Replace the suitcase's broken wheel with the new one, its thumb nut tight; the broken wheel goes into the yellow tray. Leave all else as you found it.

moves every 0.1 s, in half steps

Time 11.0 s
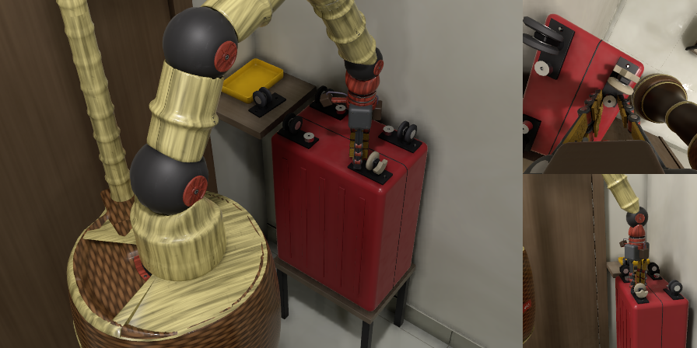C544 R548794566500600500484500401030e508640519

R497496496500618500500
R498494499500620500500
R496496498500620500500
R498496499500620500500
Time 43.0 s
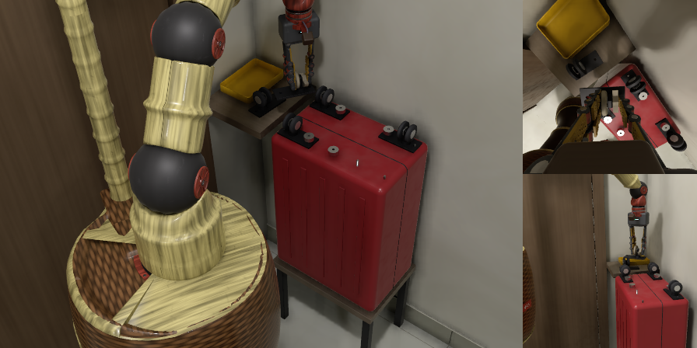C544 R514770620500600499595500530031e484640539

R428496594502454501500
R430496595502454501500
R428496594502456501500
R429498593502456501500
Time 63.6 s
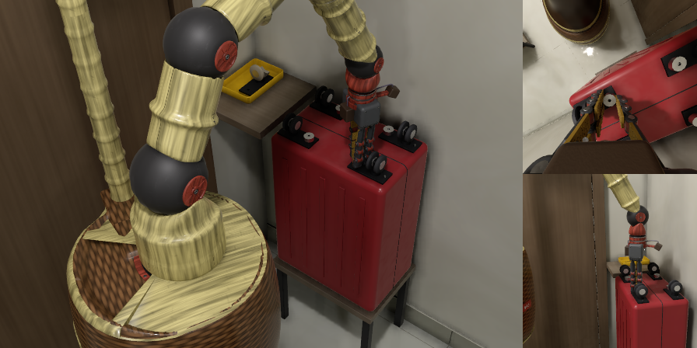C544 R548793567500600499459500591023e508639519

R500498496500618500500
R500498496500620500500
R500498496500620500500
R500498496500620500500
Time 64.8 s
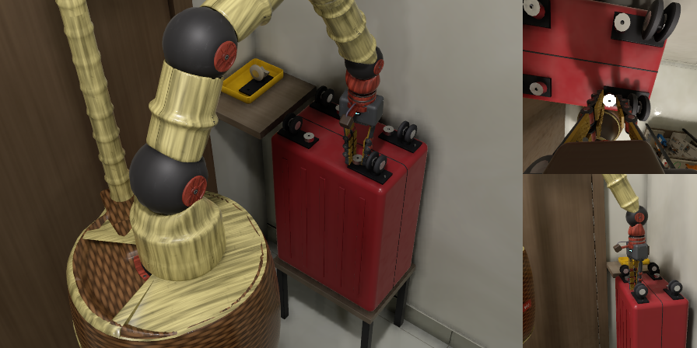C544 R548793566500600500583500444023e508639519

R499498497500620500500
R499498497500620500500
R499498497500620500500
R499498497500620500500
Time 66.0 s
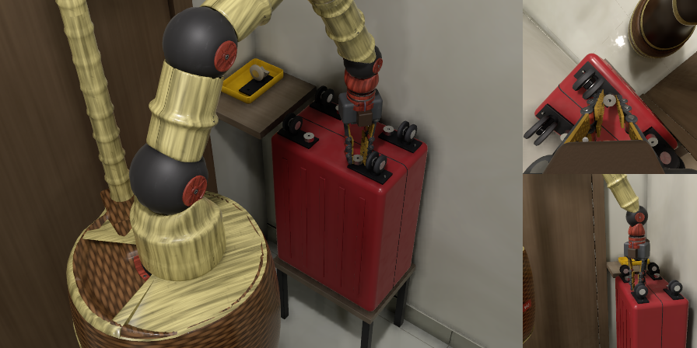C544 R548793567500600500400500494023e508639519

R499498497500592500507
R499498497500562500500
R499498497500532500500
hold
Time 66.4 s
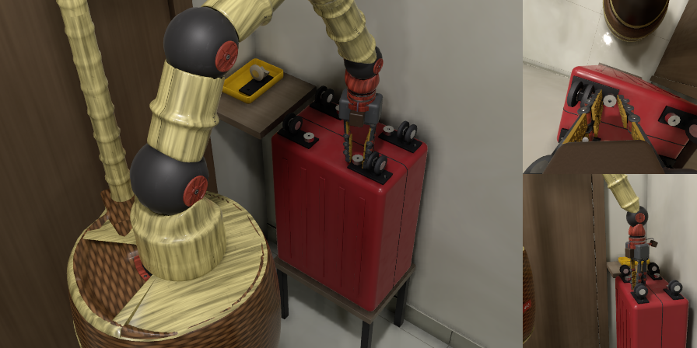C544 R548793567500600499405500532031e508639519

R498496499
hold
hold
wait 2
R499496497502454501500
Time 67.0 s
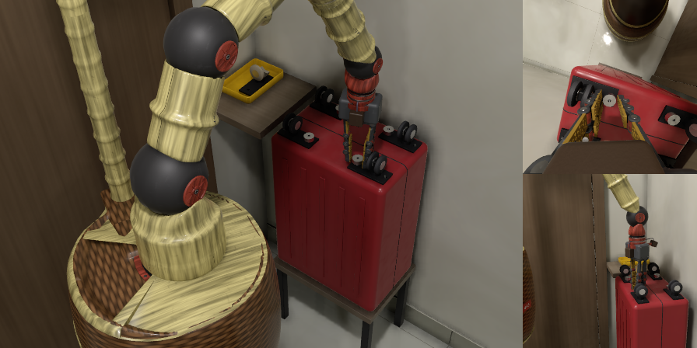C544 R548793567500600499405500530031e508639520

R497496496500408500500
R498496495500382500500
R500496496500380500500
R502496496500380500500
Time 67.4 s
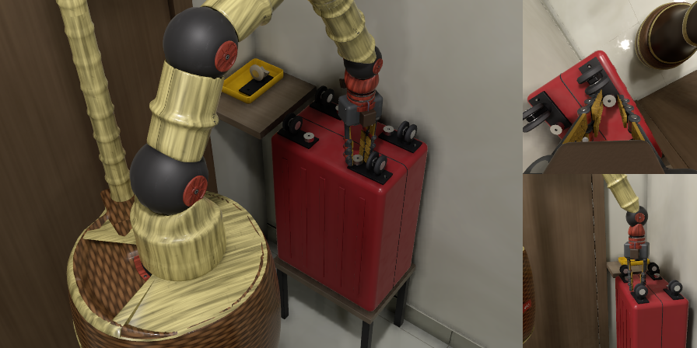C544 R548793567500600500412500453031e508639519

R502496496500380500500
R499496497500380500500
R499496497500380500500
R499496497502382501500
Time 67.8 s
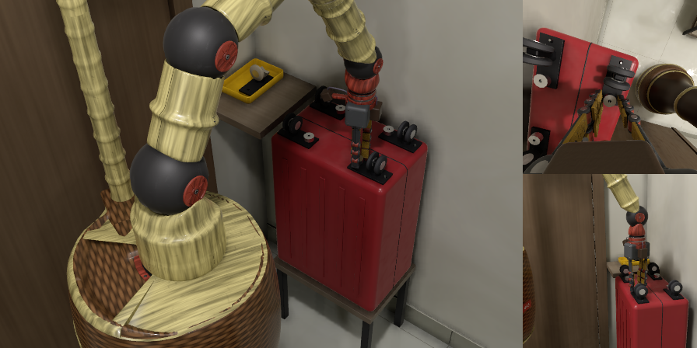C544 R548793567500600500476500403031e508639519

R499498497502382501500
R499498497500380500500
R499496497501380498500
R498496499501380498500
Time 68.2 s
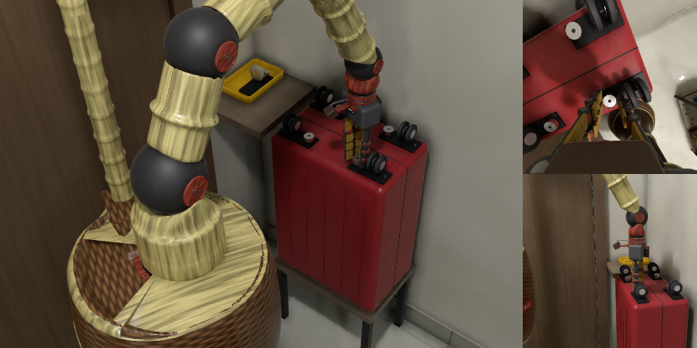C544 R548793566500600500555500416031e508639519

R499496497500380500500
R501496498500380500500
R501496498500382500500
R499496497500382500500
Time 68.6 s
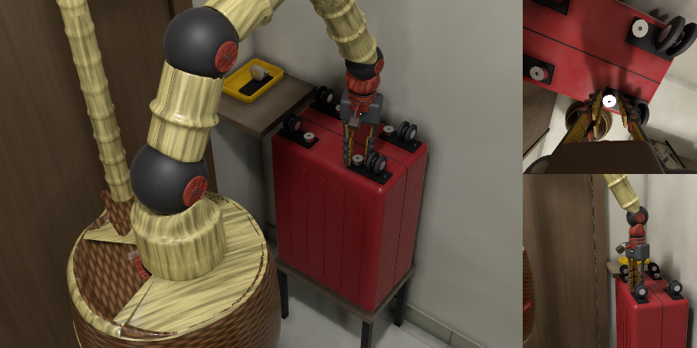C544 R549793567500600500599500484031e508639519

R499498497500380500500
R499496497501380498500
R499496497501380498500
R498496499500380500500
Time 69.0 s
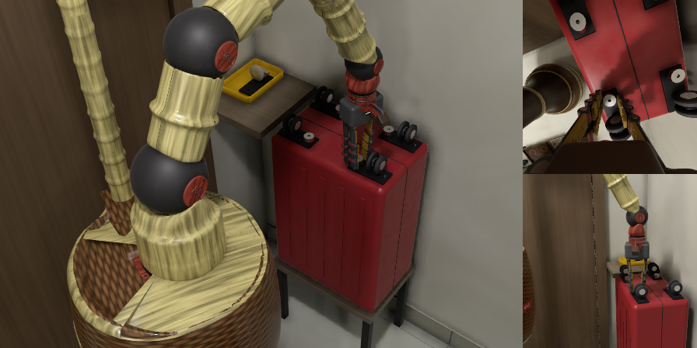C544 R549793566500600500578500562031e508639519

R498498499500380500500
R498498499500380500500
R496496498500382500500
R496494498500382500500
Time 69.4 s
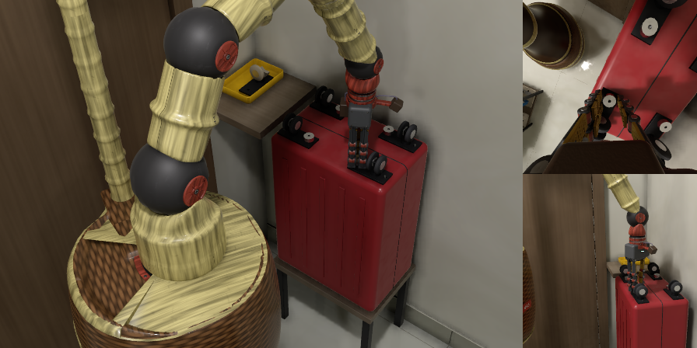C544 R548793567500600499507501600031e508640519

R497496496502386501469
R499496497502408501500
R499496497500438500500
R501496498501468498500
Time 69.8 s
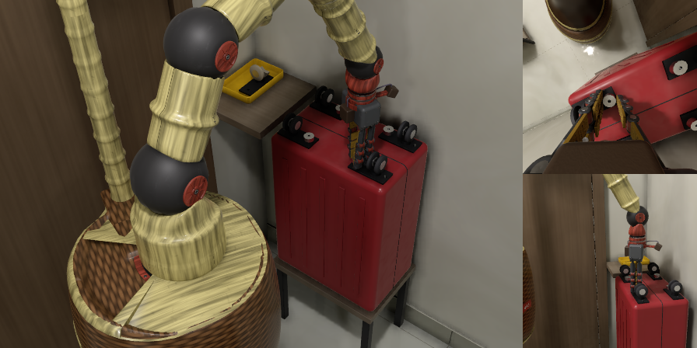C544 R548793567500600499452500588026e508639519

R500496496500496500500
R501496498500546500500
R501496498500590500500
R501498498501614498500
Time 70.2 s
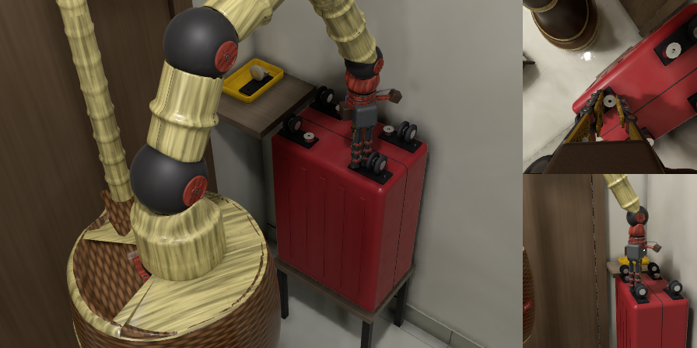C544 R548793567500600500488500599024e508640519

R501498498500620500500
R501498498500620500500
R501498498500620500500
R501498498500620500500
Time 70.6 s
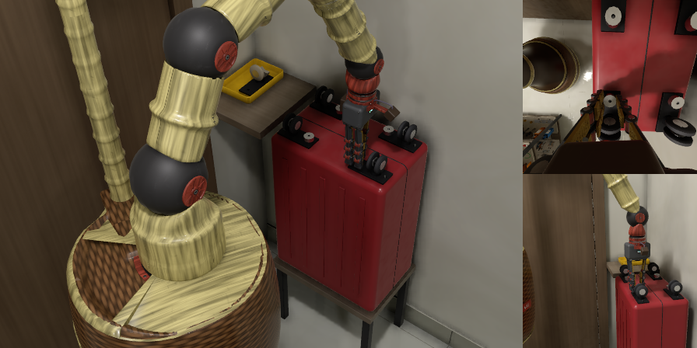C544 R548793567499600500557500582024e508640519

R502498496500620500500
R502498496500618500500
R502498496500618500500
R502498496500620500500
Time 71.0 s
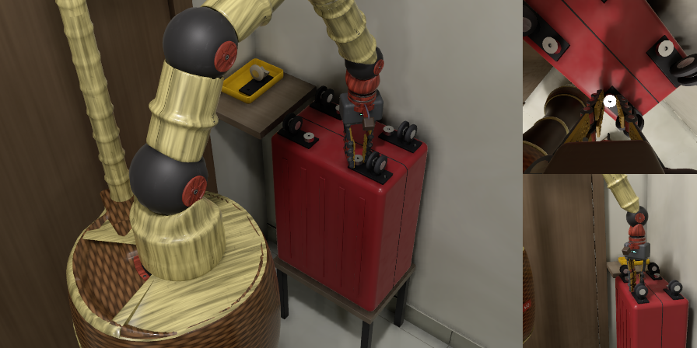C544 R548793567500600500600500503024e508639519

R500498496500620500500
R500498496500620500500
R500498496500620500500
R500498496500620500500
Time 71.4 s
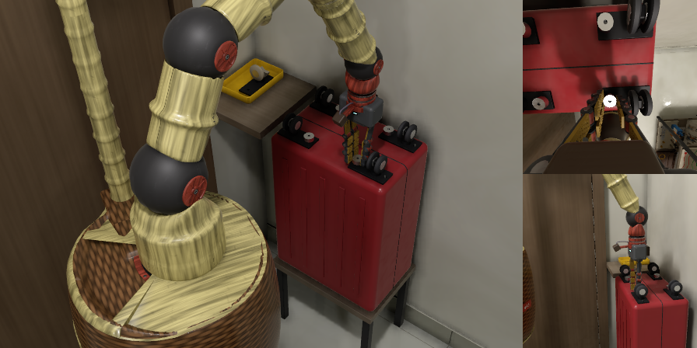C544 R548793567500600500569500428024e508639519

R500498496500618500500
R500498496500618500500
R500498496500620500500
R500498496499620502500
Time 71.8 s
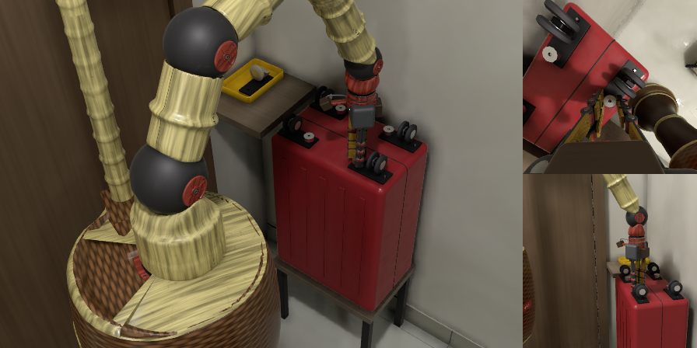C544 R548793567500600500494500400024e508639519

R500498496499620502500
R497498496500620500500
R497498496500620500500
R497498496500620500500
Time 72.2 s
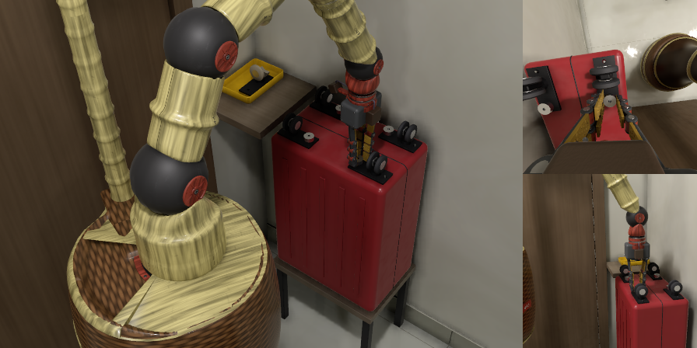C544 R548793567500600500422500437024e508639519

R499498497500620500500
R499498497500620500500
R499498497500614500510
R498498499500590500507
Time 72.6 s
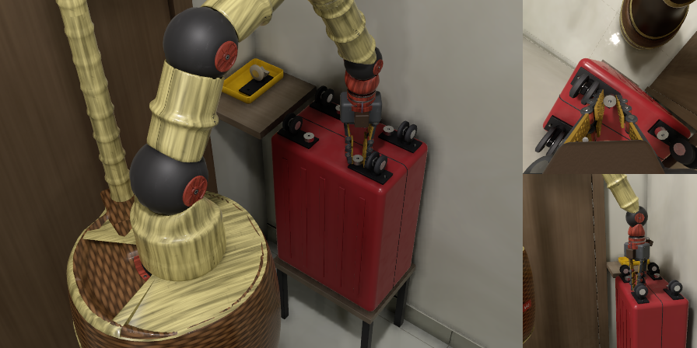C544 R548793566500600500400500504024e508639519

R498498499500562500500
R498498499500532500500
hold
hold
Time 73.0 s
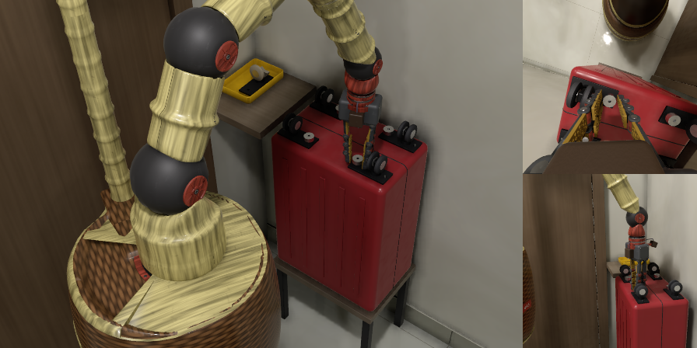C544 R548794567500600500405500532031e508640520

hold
hold
hold
R499496497500454500500
R499494497500408500500
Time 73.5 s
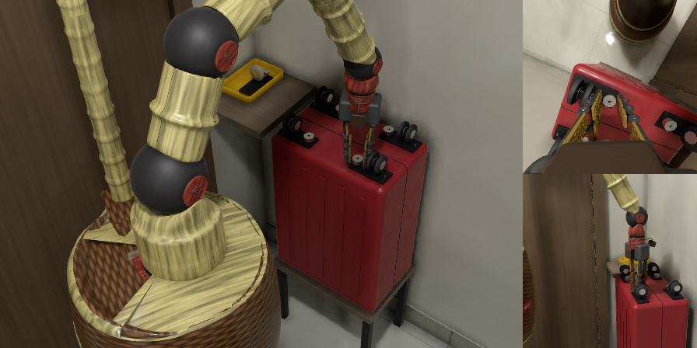C544 R548794567500600500401500513031e508639520

R499494497500382500500
R500496496500382500500
R500496496500380500500
R499496497500380500500
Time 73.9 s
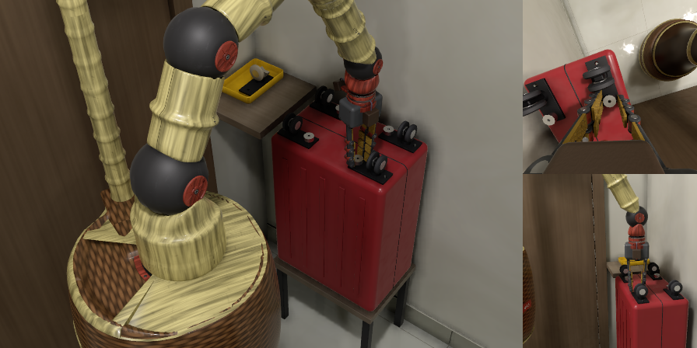C544 R548793566500600500424500436031e508639519

R499496497500380500500
R499498497500382500500
R499498497500382500500
R501496498500380500500
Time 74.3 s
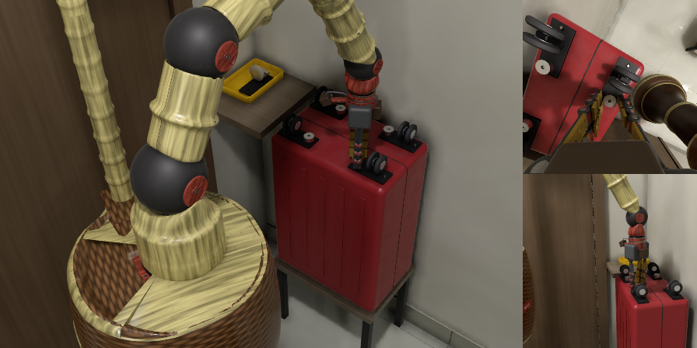C544 R548793566500600500495500400031e508639519

R499496497500380500500
R499496497500380500500
R499496497500380500500
R500496500500380500500
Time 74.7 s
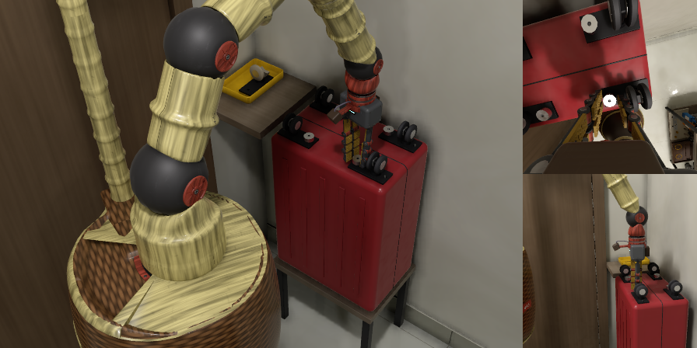C544 R548793566500600500563500423031e508639519

R500496500500382500500
R499496497500382500500
R499496497500380500500
R499496497502380501500
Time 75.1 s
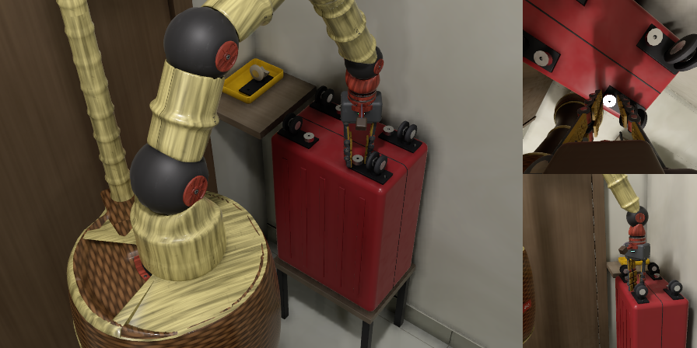C544 R548793567500600500600500505031e508639519

R499496497502380501500
R499496497501382498500
R499496497501380498500
R498498499500380500500
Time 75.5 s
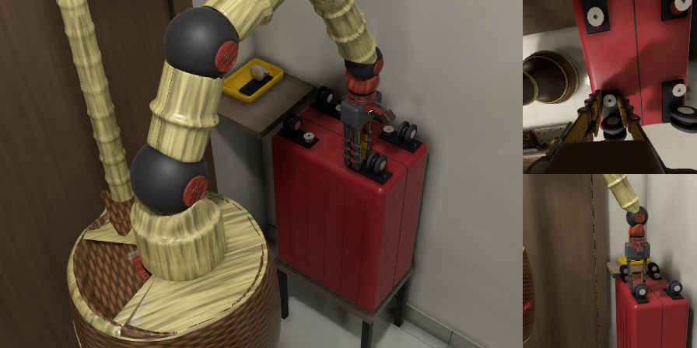C544 R548793567500600500572500570031e508639519

R498498499500380500500
R496498498500382500500
R496496498501382498500
R497494496500386500469
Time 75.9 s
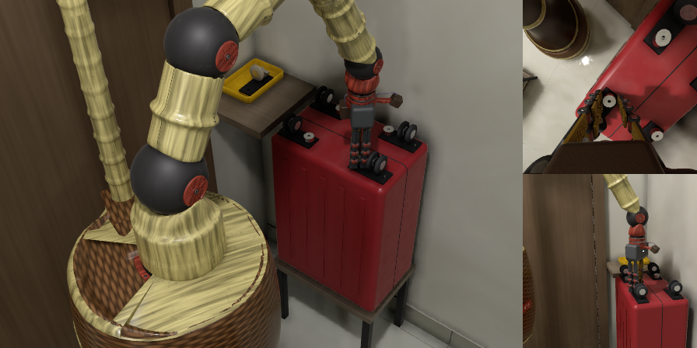C544 R548794567500600500498500600031e508640520

R499496497500408500500
R499496497500438500500
R499498497502468501500
R500496496502496501500
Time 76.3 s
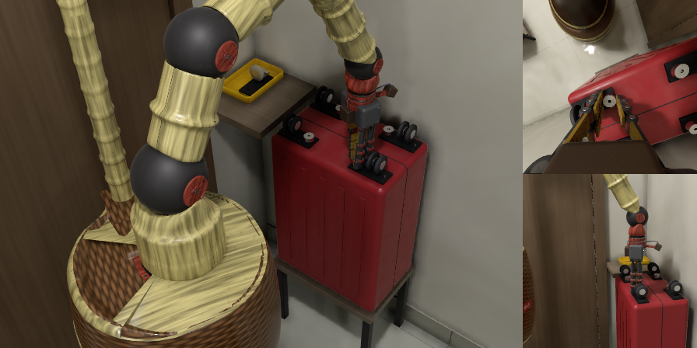C544 R548793567500600499451500587026e508640519

R501496498500546500500
R501496498500590500500
R501496498500614500500
R501496498500620500500
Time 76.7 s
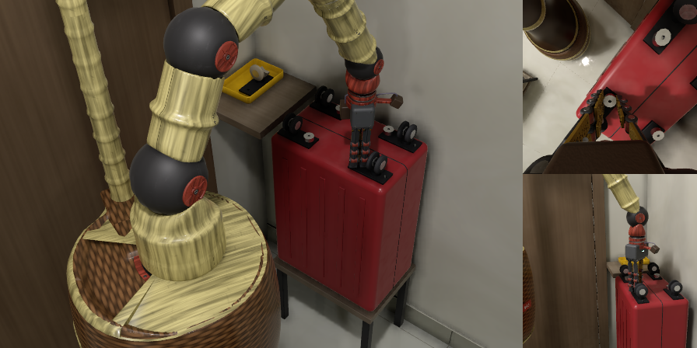C544 R548793567499600500509500600024e508640519

R501496498500620500500
R501496498500620500500
R501496498500620500500
R502496496500620500500
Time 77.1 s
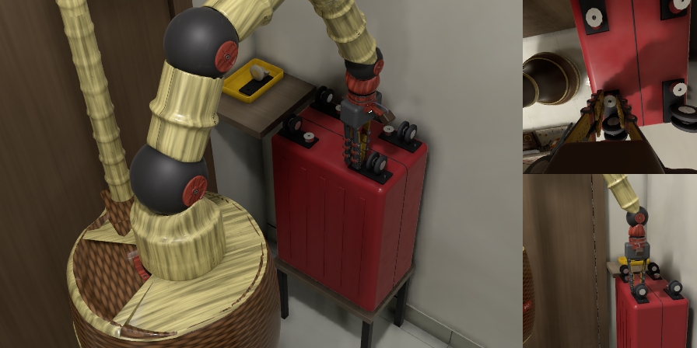C544 R548793567500600500573500568023e508640519

R502496496500620500500
R502496496500620500500
R502496496500618500500
R500496496500618500500
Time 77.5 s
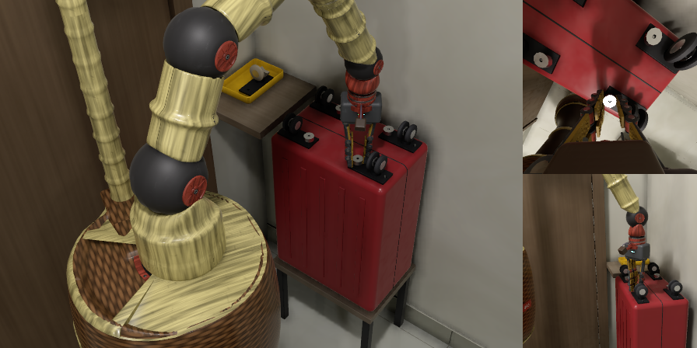C544 R548794567500600500598500482023e508639519

R500496496500620500500
R500496496500620500500
R500496496500620500500
R500496496500620500500
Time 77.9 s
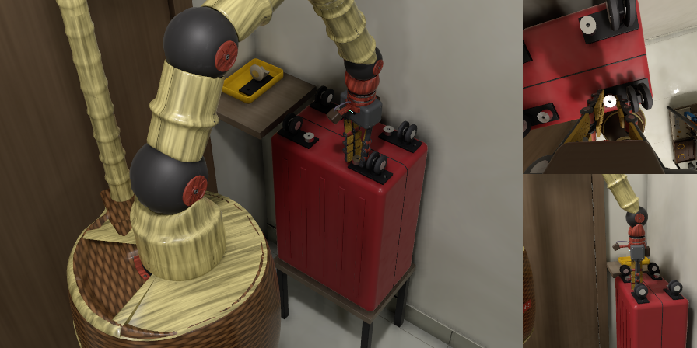C544 R548794567500600500553500415023e508639519

R500496496499620502500
R500496496499620502500
R497496496500620500500
R497496496500620500500
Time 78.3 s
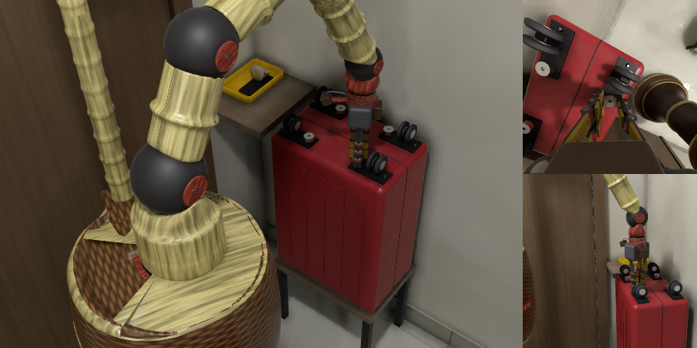C544 R548794567500600500483500401023e508639519

R497496496500618500500
R497496496500620500500
R499496497500620500500
R499496497500620500500
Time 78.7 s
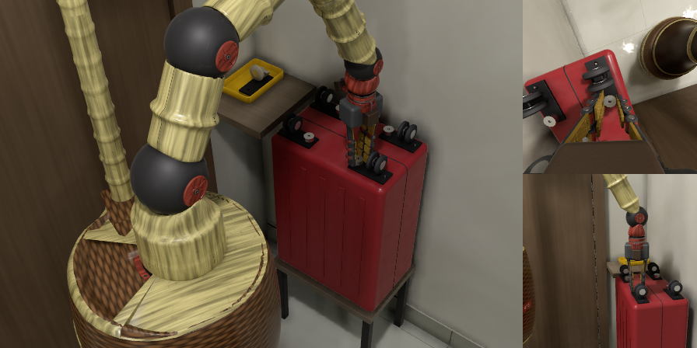C544 R548794566500600500411500455023e508639519

R499496497500620500500
R498496499500614500510
R498496499500590500507
R497496501500562500500
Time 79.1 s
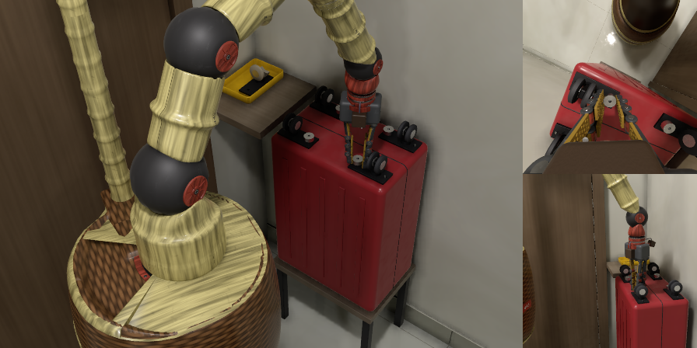C544 R548794566500600500403500523023e508639520

R497496501500532500500
hold
hold
hold
hold
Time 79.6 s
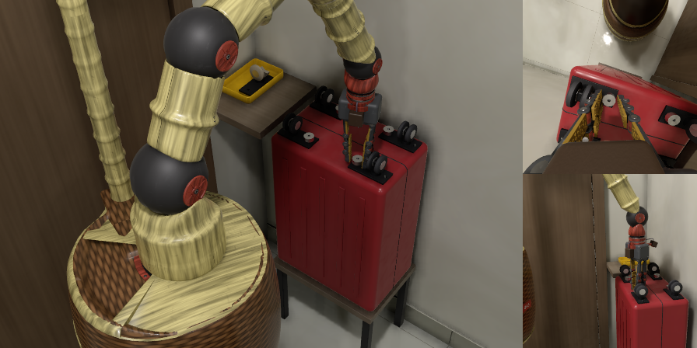C544 R548794567500600499405500532031e508640520

hold
hold
R500498496500454500500
R500498496500408500500
R500498496500382500500
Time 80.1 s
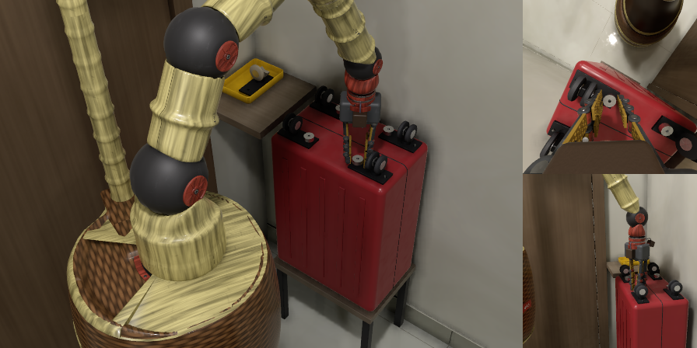C544 R548794567500600499400500503031e508640520

R500496496502382501500
R500496496500380500500
R500496496500380500500
R499496497500380500500
